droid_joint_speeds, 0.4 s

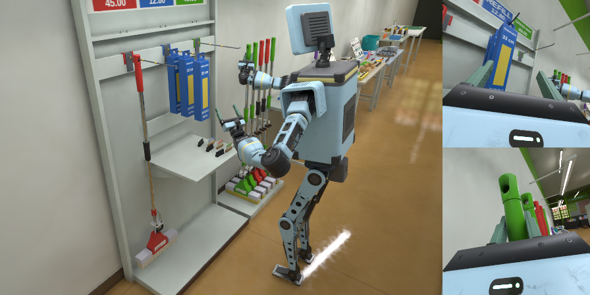R joints 77 19 -51 41 -73 -84 -91, 669 -442 493, 25 -76 60, -95 -31 0, 34. L joints -8 63 -13 126 -118 -44 -11, 391 298 376, 70 -39 60, -50 -87 1, 92. Torso joints 517. Base. Camera -436 1614 961, 48 -74 -46, -84 -55 0

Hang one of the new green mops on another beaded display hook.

[-0.01, 0.03, 0.01, 0.10, 0.01, -0.01, -0.07, 1.00, -0.02, 0.01, 0.01, 0.00, 0.00, -0.01, 0.00, 0.17, 0.000, 0.000, 0.000, 0.000]
